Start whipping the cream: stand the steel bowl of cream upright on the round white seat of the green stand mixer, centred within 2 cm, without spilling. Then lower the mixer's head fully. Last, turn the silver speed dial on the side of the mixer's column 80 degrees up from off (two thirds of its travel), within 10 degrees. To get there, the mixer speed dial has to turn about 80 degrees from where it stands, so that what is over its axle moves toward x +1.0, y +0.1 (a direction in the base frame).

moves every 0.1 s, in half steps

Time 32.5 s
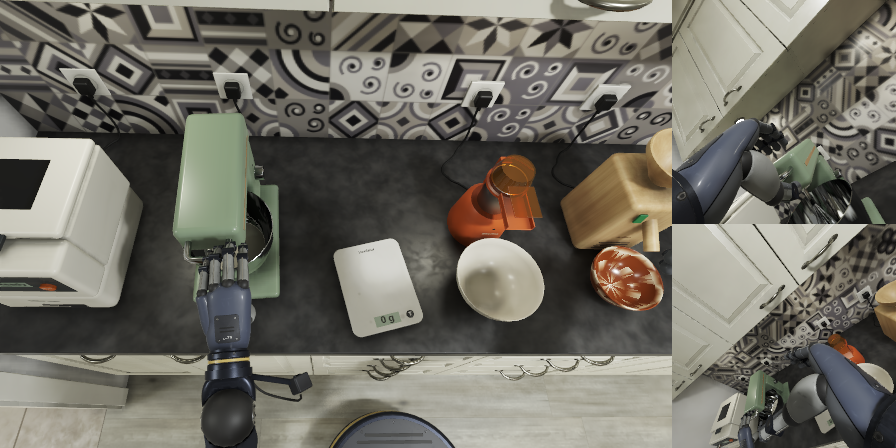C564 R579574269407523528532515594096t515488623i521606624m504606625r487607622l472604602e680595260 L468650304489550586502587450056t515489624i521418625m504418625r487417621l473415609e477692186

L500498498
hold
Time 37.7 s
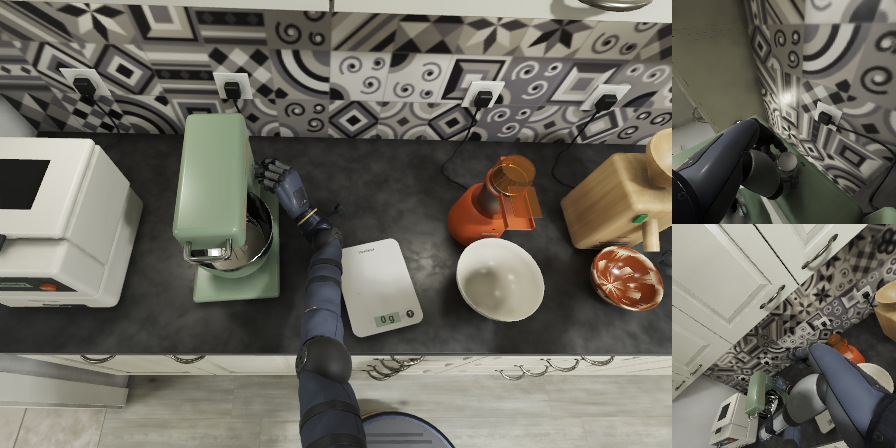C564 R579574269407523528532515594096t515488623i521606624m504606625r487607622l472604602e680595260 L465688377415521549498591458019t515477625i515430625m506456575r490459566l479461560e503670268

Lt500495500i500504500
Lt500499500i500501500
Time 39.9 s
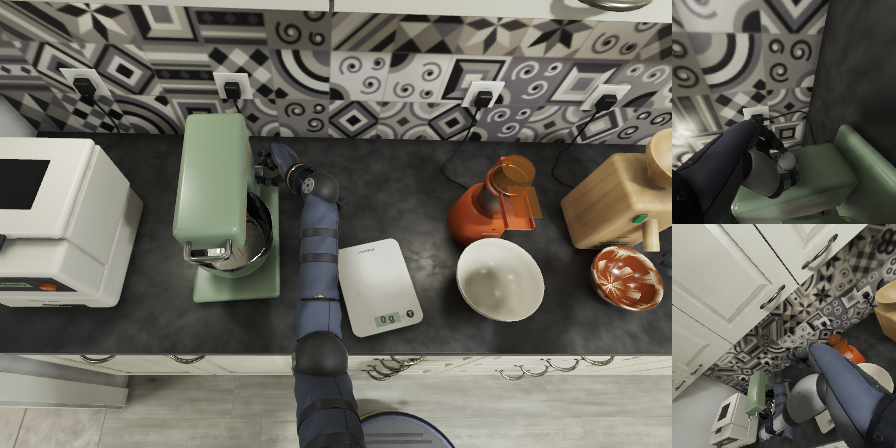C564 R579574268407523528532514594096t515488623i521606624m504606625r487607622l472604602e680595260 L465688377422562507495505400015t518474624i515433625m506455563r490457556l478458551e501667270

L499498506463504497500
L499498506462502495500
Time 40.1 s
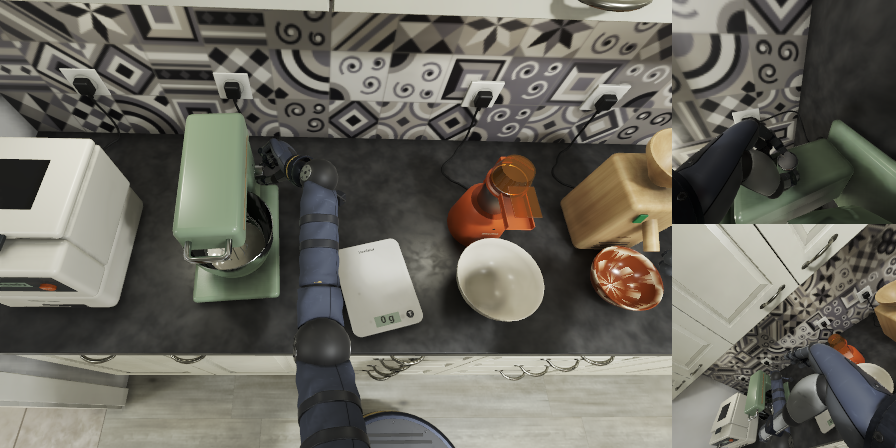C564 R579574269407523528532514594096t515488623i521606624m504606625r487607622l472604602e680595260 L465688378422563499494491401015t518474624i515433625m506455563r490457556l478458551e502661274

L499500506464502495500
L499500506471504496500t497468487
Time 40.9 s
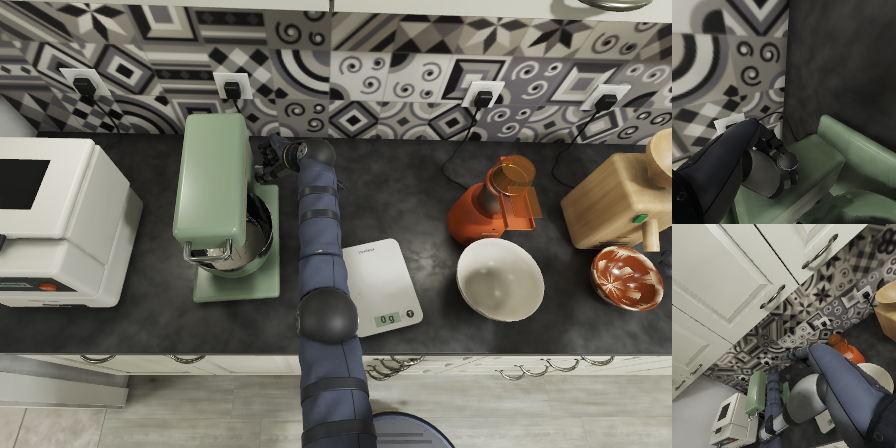C564 R579574269407523528532515594096t515488623i521606624m504606625r487607622l472604602e680595260 L465688378424564489492474404015t518474624i515433625m506455563r490457556l478458551e504643282

hold
hold
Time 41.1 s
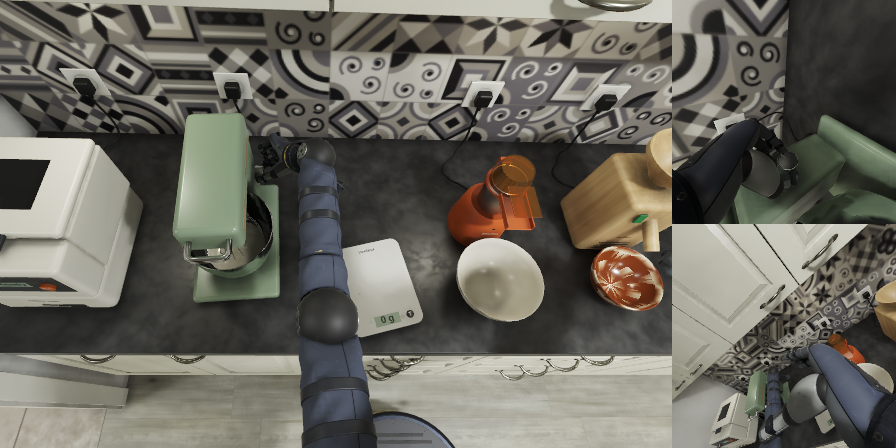C564 R579574269407523528532515594096t515488623i521606624m504606625r487607622l472604602e680595260 L465688378424564489492474404015t518474624i515433625m506455563r490457556l478458551e504643282

Lt497478493i504521493
L502498502t499495499i501505499
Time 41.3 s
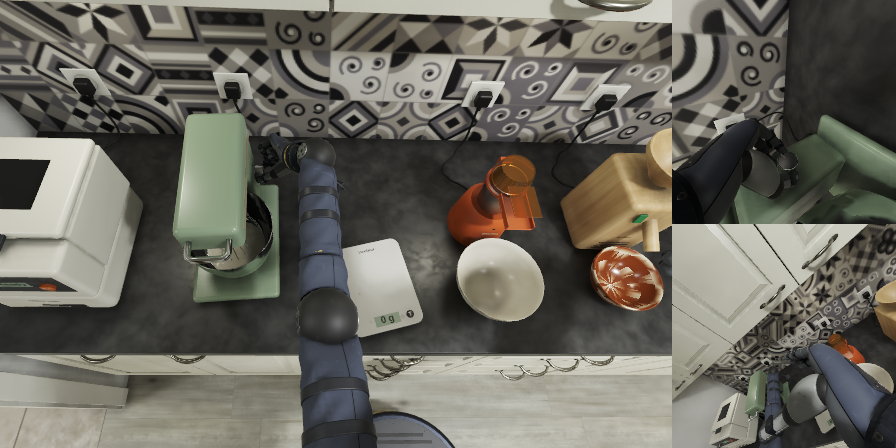C564 R579574269407523528532515594096t515488623i521606624m504606625r487607622l472604602e680595260 L465688378424564489492474404015t518474624i515432625m506455563r490457556l478458551e504643282

Lt500501500i500499500
L505498503t500502500i500498500
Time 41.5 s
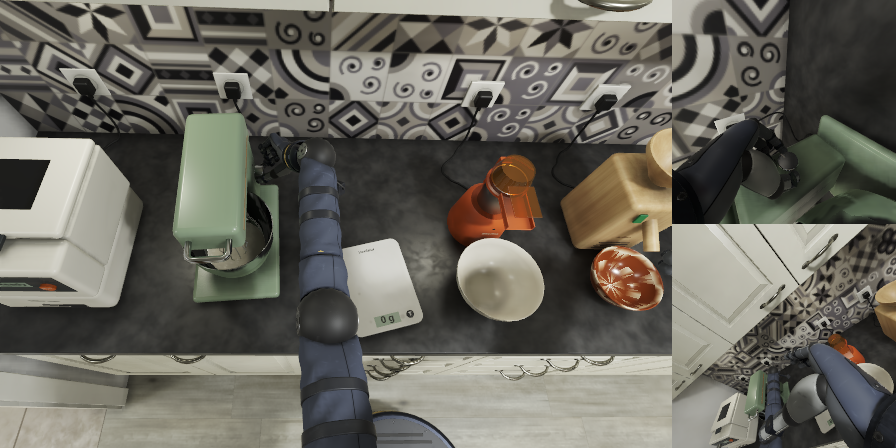C564 R579574269407523528532515594096t515488623i521606624m504606625r487607622l472604602e680595260 L465688378424564489492474404018t518477625i515431625m506455563r490457556l478458551e504644281

L504498501500500500500t500503500i500497500
L504498501t499505500i500495500m500500501r500500501l500500501
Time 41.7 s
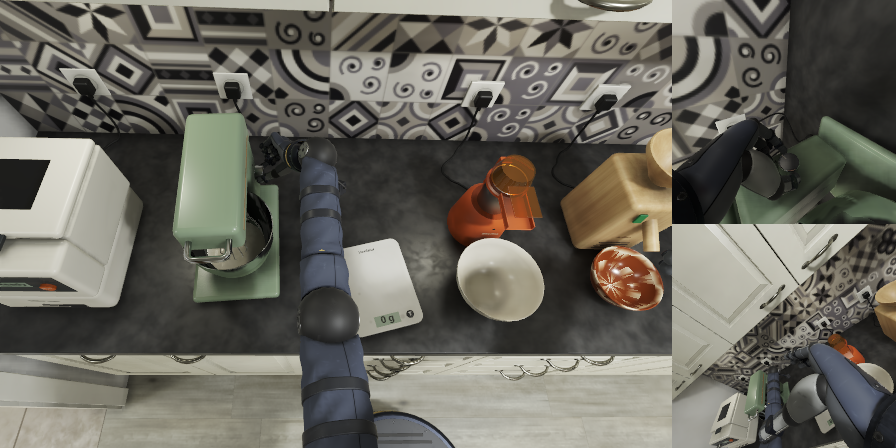C564 R579574269407523528532515594096t515488623i521606624m504606625r487607622l472604602e680595260 L466687378424564489492474404021t518478625i515429625m506455563r490457556l478458551e504643282

L515494501t498513499i500488500m500501505r500500503l501502503
L529486500t497510500i500490500m500502507r500501503l501503504
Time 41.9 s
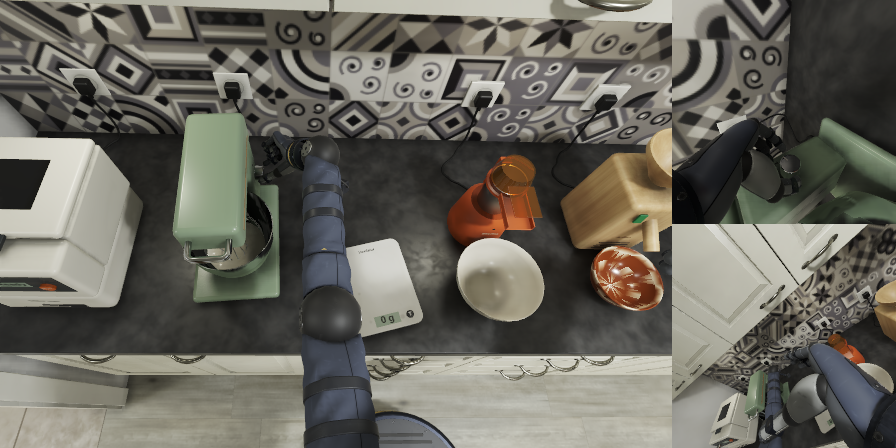C564 R579574269407523528532515594096t515488623i521606624m504606625r487607622l472604602e680595260 L468686378424564489492474404031t517485624i515422625m506456566r490458558l478459553e505643282

L546482495t498506500m500501507r500502507l500501504
L558482484m500500506l500501502
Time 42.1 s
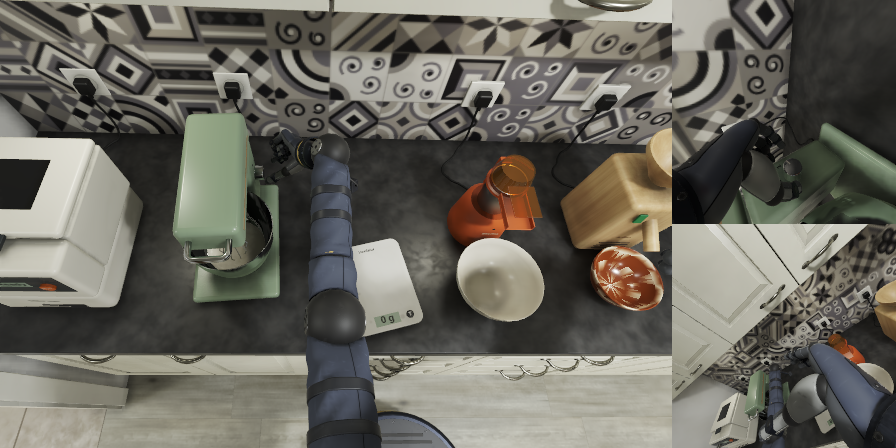C564 R579574269407523528532515594096t515488623i521606624m504606625r487607622l472604602e680595260 L473684378424564489492474404036t516489624i515419625m506457571r490459562l478460555e507645281

L561486467t499499500r500500504l500500502
L557492451r500500502
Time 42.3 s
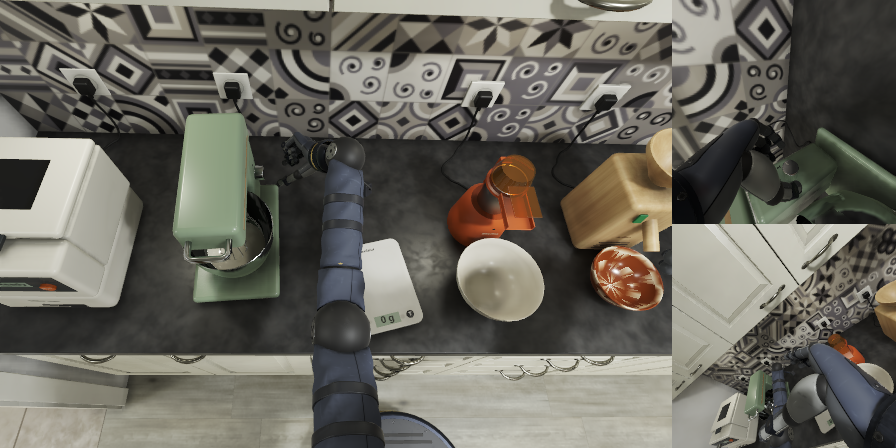C564 R579574269407523528532515594096t515488623i521606624m504606625r487607622l472604602e680595260 L480683374424564489492474404035t515488624i515419625m506457573r490459564l478461556e509652279

L543498450m500500501r500500502l501500502
L531500461
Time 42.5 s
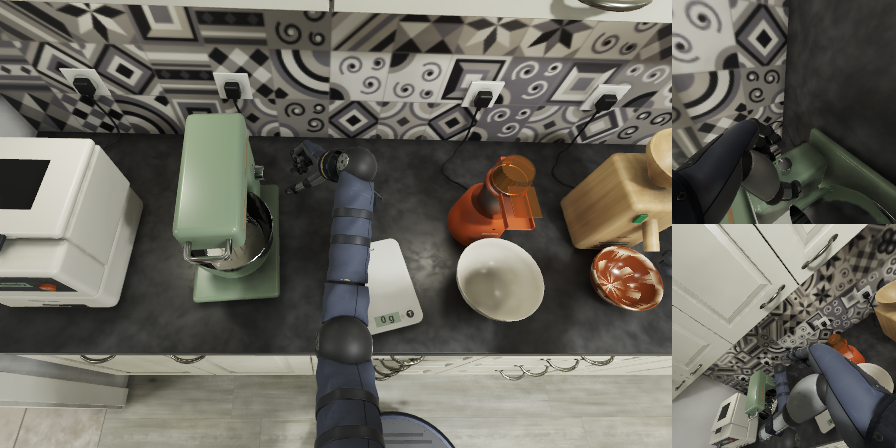C564 R579574269407523528532515594096t515488623i521606624m504606625r487607622l472604602e680595260 L485683368424564489492474404035t515488624i515419625m506457574r490460565l478461558e511660275

L516500480l501500502
L507500494
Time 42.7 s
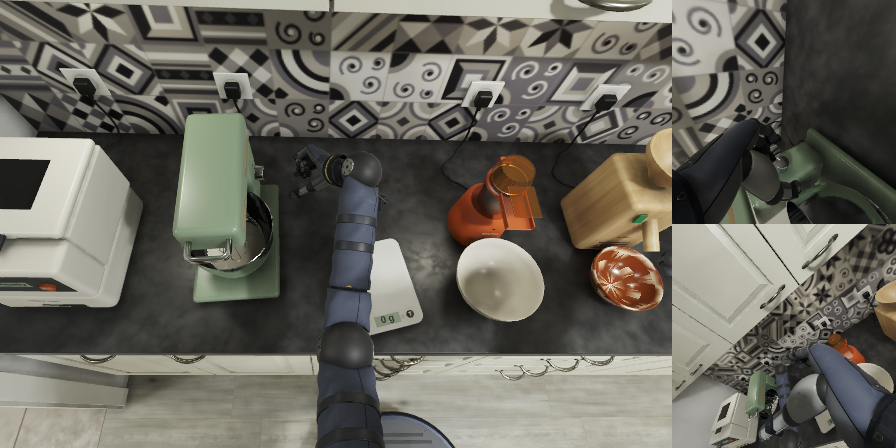C564 R579574269407523528532515594096t515488623i521606624m504606625r487607622l472604602e680595260 L486683367424564489492474404035t515488624i515419625m506457574r490459566l479461559e512663273

hold
hold
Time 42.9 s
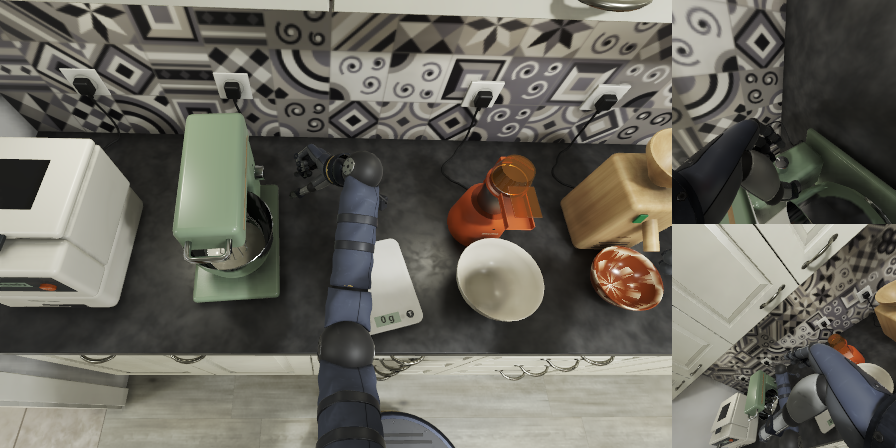C564 R579574269407523528532515594096t515488623i521606624m504606625r487607622l472604602e680595260 L486683367424564489492474404035t515488624i515419625m506457574r490460566l479461559e512663273

hold
hold
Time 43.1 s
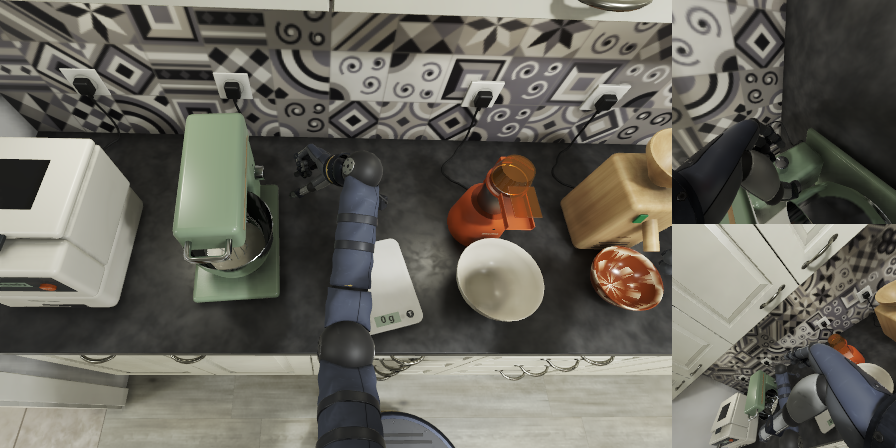C564 R579574269407523528532515594096t515488623i521606624m504606625r487607622l472604602e680595260 L486683367424564489492474404035t515488624i515419625m506457574r490460566l479461559e512663274

L498498500
L498498500
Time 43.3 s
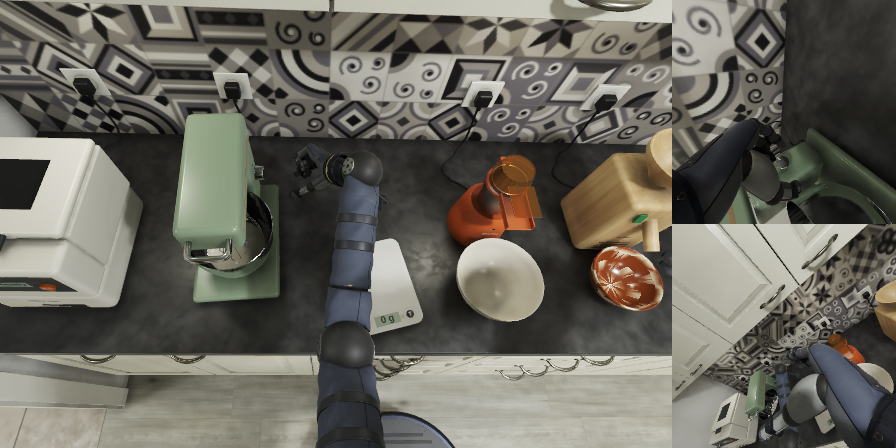C564 R579574269407523528532515594096t515488623i521606624m504606625r487607622l472604602e680595260 L486683367424564489492474404035t515488624i515419625m506457574r490460566l479461559e512663274

hold
hold
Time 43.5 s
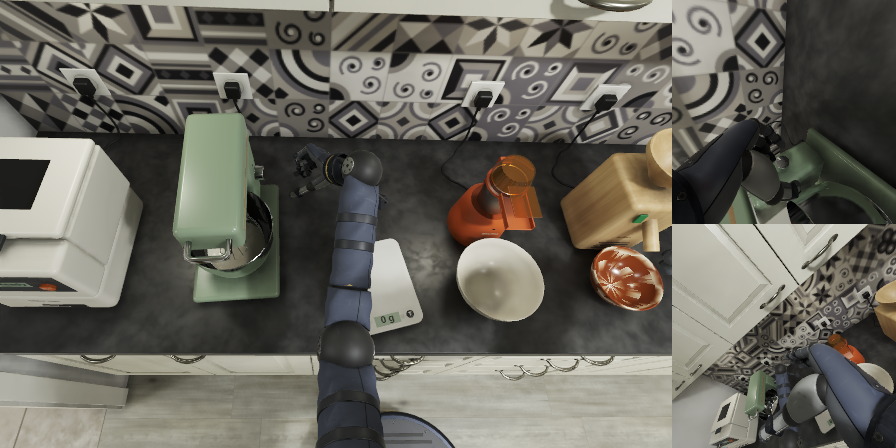C564 R579574269407523528532515594096t515488623i521606624m504606625r487607622l472604602e680595260 L486683367424564489492474404035t515488624i515419625m506457574r490460566l479461559e512663274

hold
hold
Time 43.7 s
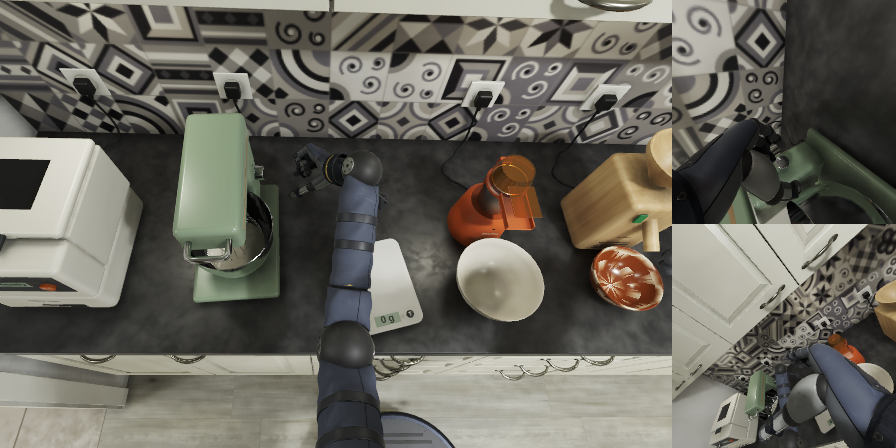C564 R579574269407523528532515594096t515488623i521606624m504606625r487607622l472604602e680595260 L486683367424564489492474404035t515488624i515419625m506457574r490460566l479461559e512663274

hold
hold
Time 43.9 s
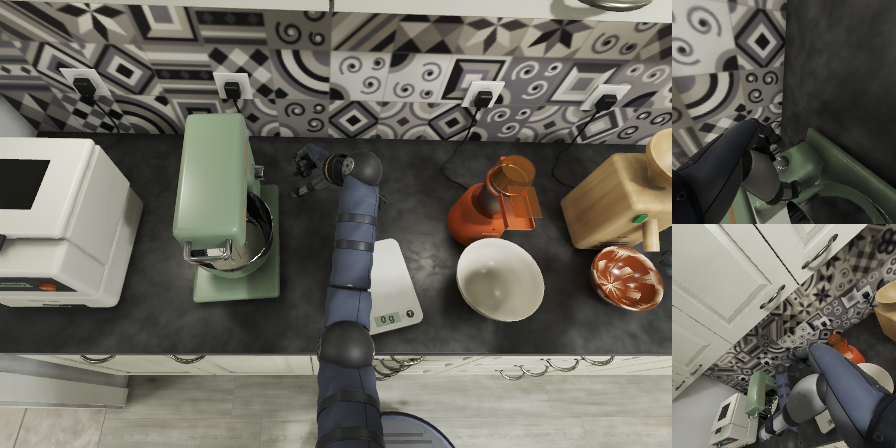C564 R579574269407523528532515594096t515488623i521606624m504606625r487607622l472604602e680595260 L486683367424564489492474404035t515488624i515419625m506457574r490460566l479461559e512663274

hold
hold
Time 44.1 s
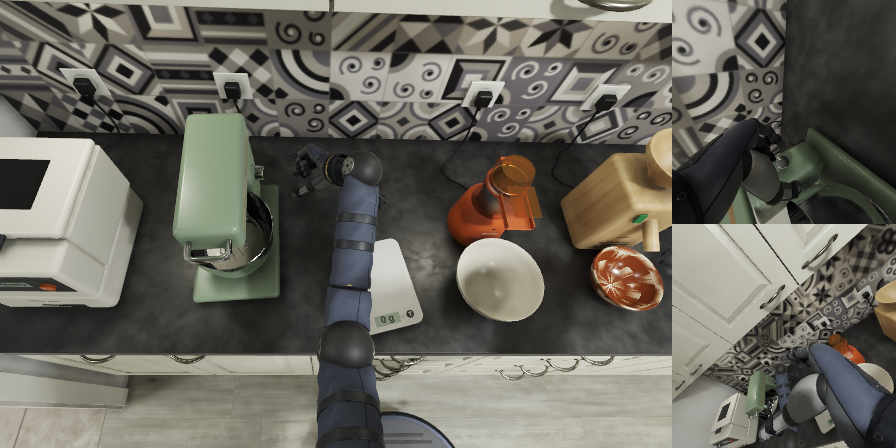C564 R579574269407523528532515594096t515488623i521606624m504606625r487607622l472604602e680595260 L486683367424564489492474404035t515488624i515419625m506457574r490460566l479461559e512663274

hold
hold
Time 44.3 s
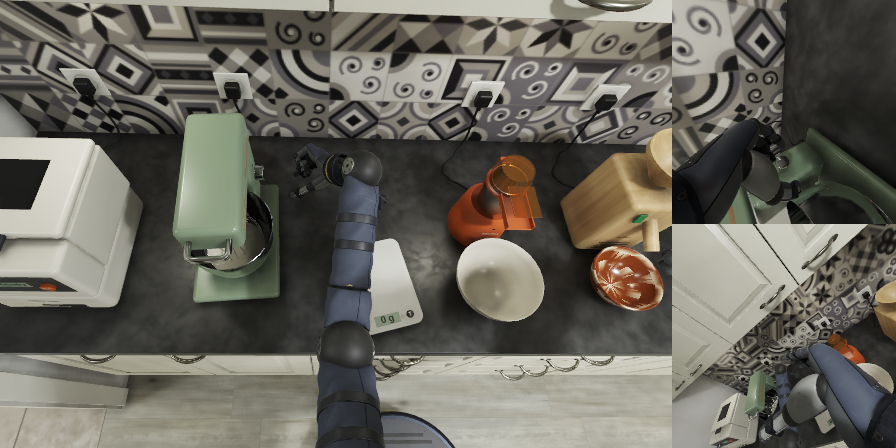C564 R579574269407523528532515594096t515488623i521606624m504606625r487607622l472604602e680595260 L486683367424564489492474404035t515488624i515419625m506457574r490460566l479461559e512663274

hold
hold
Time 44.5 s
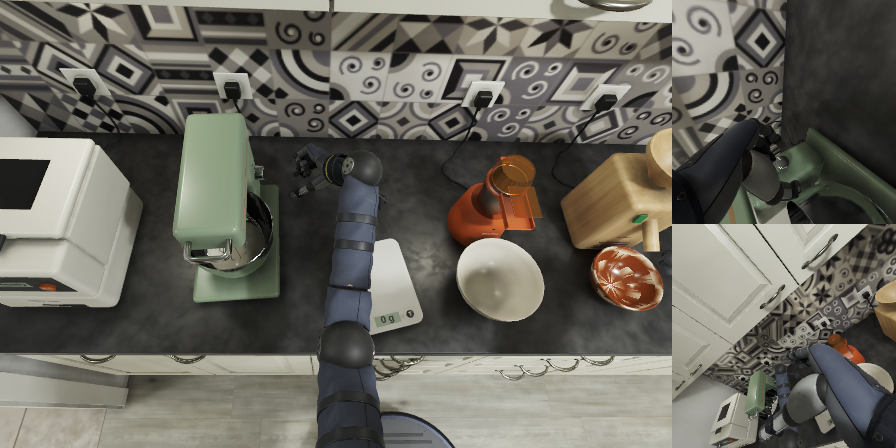C564 R579574269407523528532515594096t515488623i521606624m504606625r487607622l472604602e680595260 L486683367424564489492474404035t515488624i515419625m506457574r490460566l479461559e512663274

hold
hold
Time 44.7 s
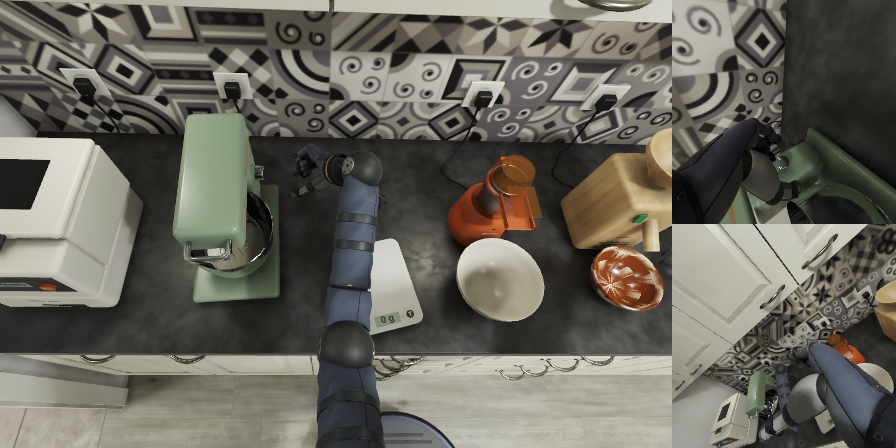C564 R579574269407523528532515594096t515488623i521606624m504606625r487607622l472604602e680595260 L486683367424564489492474404035t515488624i515419625m506457574r490460566l479461559e512663274

hold
hold
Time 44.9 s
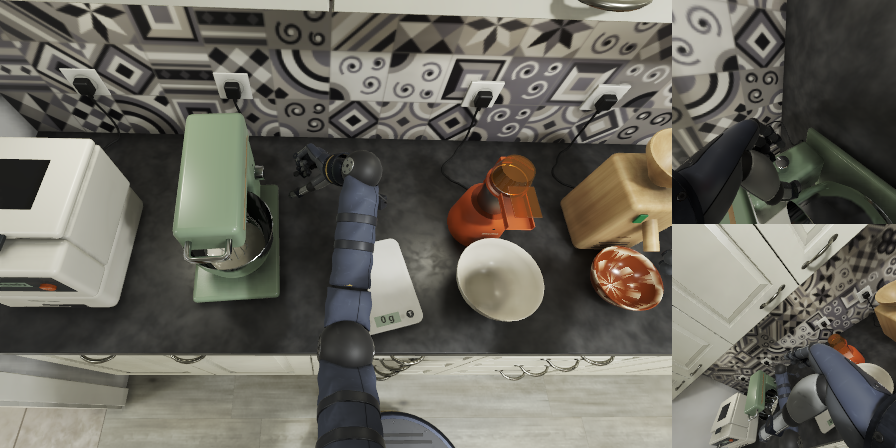C564 R579574269407523528532515594096t515488623i521606624m504606625r487607622l472604602e680595260 L486683367424564489492474404035t515488624i515419625m506457574r490460566l479461559e512663274

hold
hold
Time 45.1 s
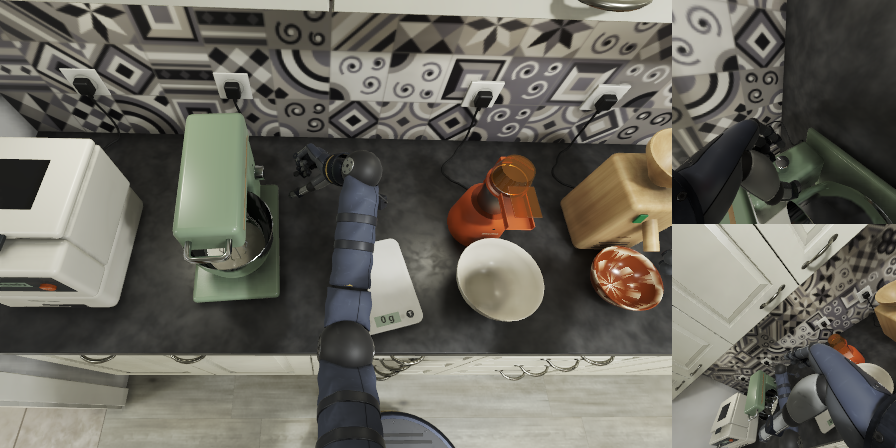C564 R579574269407523528532515594096t515488623i521606624m504606625r487607622l472604602e680595260 L486683367424564489492474404035t515488624i515419625m506457574r490460566l479461559e512663274

hold
hold
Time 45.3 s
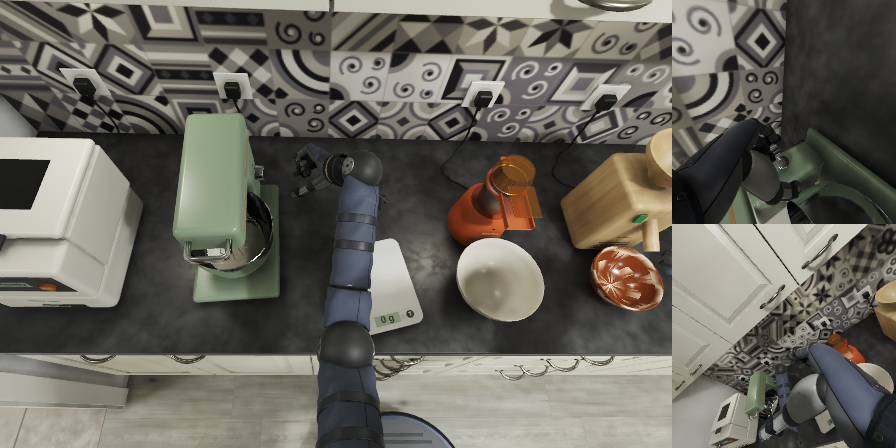C564 R579574269407523528532515594096t515488623i521606624m504606625r487607622l472604602e680595260 L486683367424564489492474404035t515488624i515419625m506457574r490460566l479461559e512663274

hold
hold
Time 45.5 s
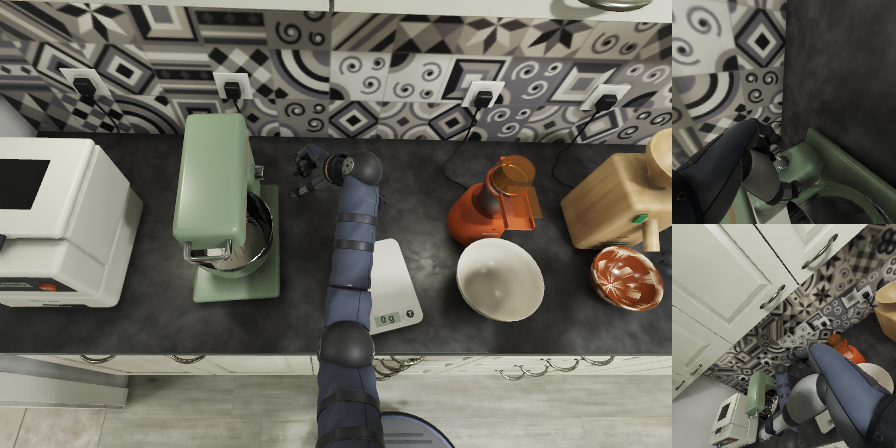C564 R579574269407523528532515594096t515488623i521606624m504606625r487607622l472604602e680595260 L486683367424564489492474404035t515488624i515419625m506457574r490460566l479461559e512663274

hold
hold
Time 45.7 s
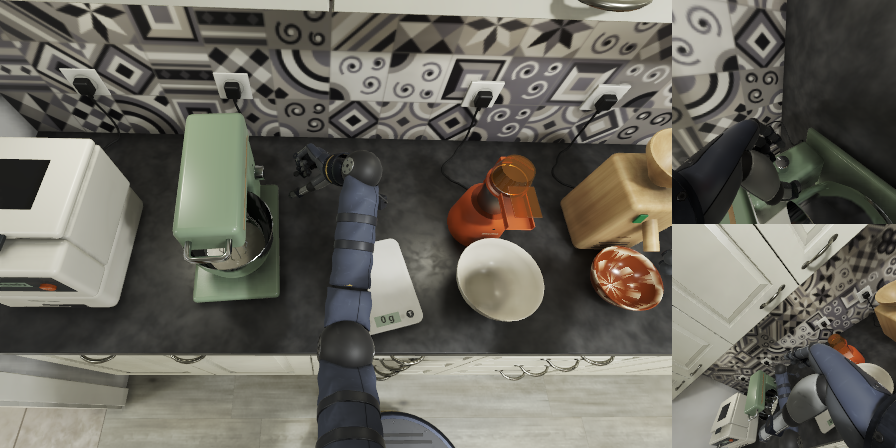C564 R579574269407523528532515594096t515488623i521606624m504606625r487607622l472604602e680595260 L486683367424564489492474404035t515488624i515419625m506457574r490460566l479461559e512663274

hold
hold
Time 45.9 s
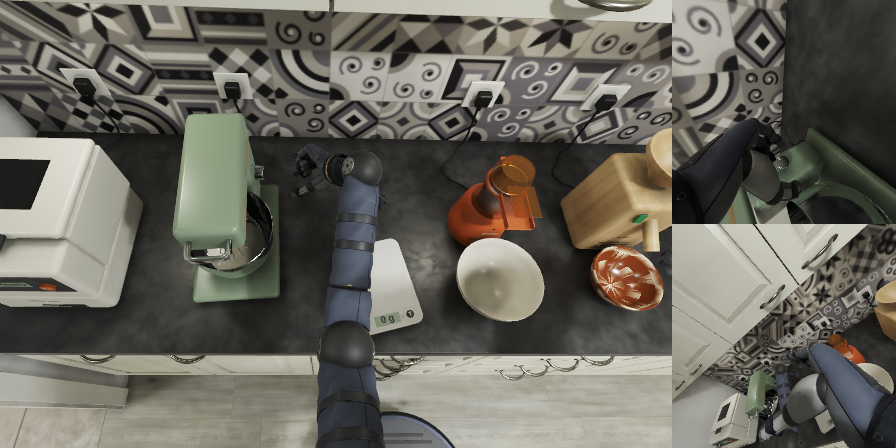C564 R579574269407523528532515594096t515488623i521606624m504606625r487607622l472604602e680595260 L486683367424564489492474404035t515488624i515419625m506457574r490460566l479461559e512663274

hold
hold
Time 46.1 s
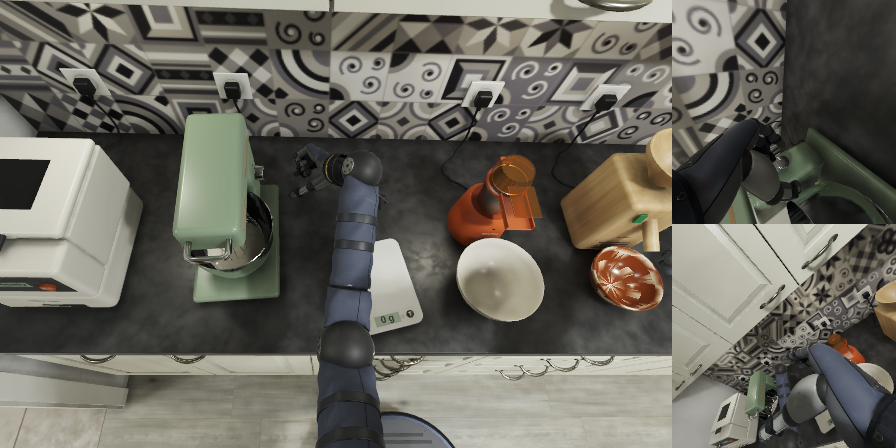C564 R579574269407523528532515594096t515488623i521606624m504606625r487607622l472604602e680595260 L486683367424564489492474404035t515488624i515419625m506457574r490460566l479461559e512663274

hold
hold
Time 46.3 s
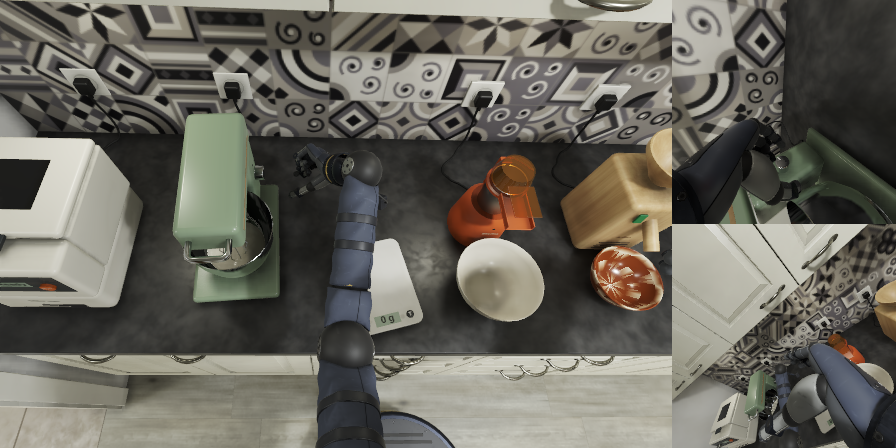C564 R579574269407523528532515594096t515488623i521606624m504606625r487607622l472604602e680595260 L486683367424564489492474404035t515488624i515419625m506457574r490460566l479461559e512663274

hold
hold
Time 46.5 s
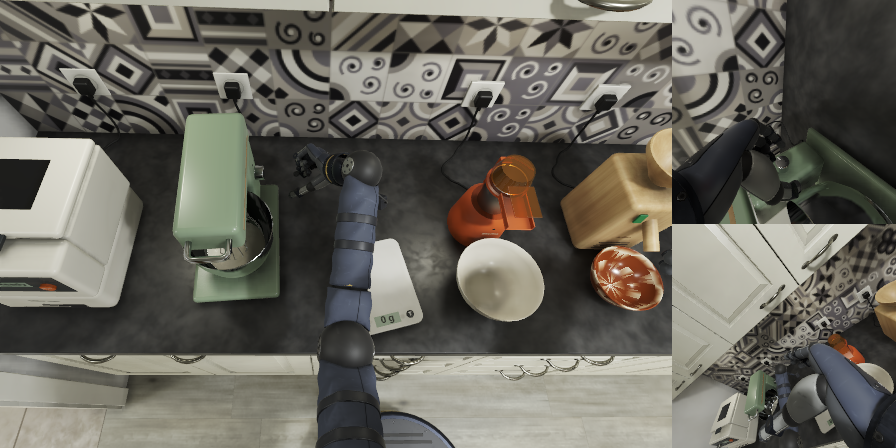C564 R579574269407523528532515594096t515488623i521606624m504606625r487607622l472604602e680595260 L486683367424564489492474404035t515488624i515419625m506457574r490460566l479461559e512663274

hold
hold
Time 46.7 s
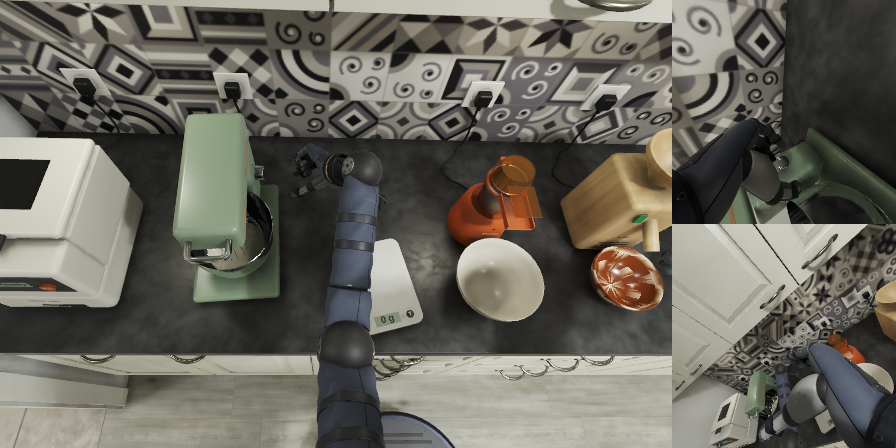C564 R579574269407523528532515594096t515488623i521606624m504606625r487607622l472604602e680595260 L486683367424564489492474404035t515488624i515419625m506457574r490460566l479461559e512663274

hold
hold
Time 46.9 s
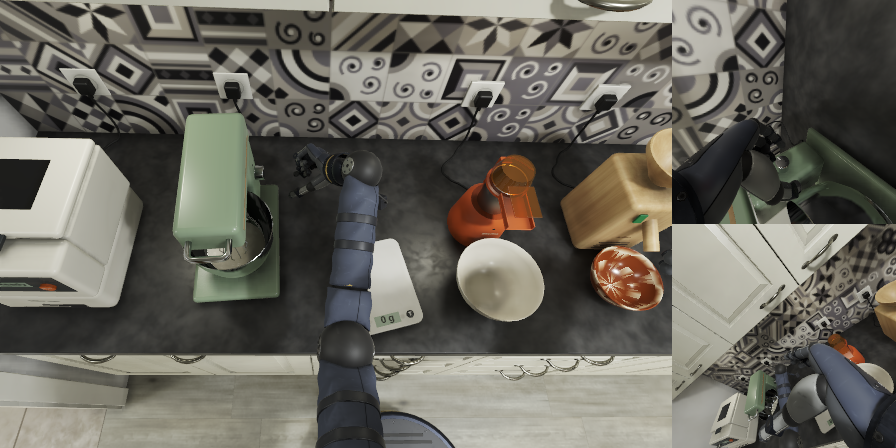C564 R579574269407523528532515594096t515488623i521606624m504606625r487607622l472604602e680595260 L486683367424564489492474404035t515488624i515419625m506457574r490460566l479461559e512663274

hold
hold
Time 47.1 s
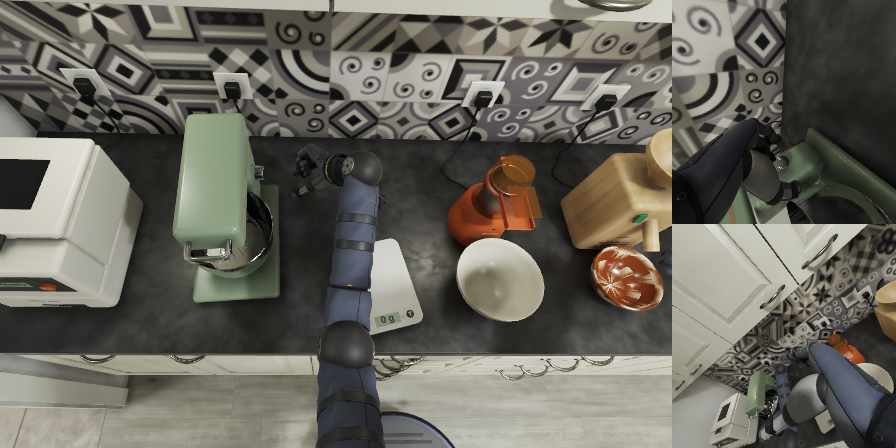C564 R579574269407523528532515594096t515488623i521606624m504606625r487607622l472604602e680595260 L486683367424564489492474404035t515488624i515419625m506457574r490460566l479461559e512663274

done
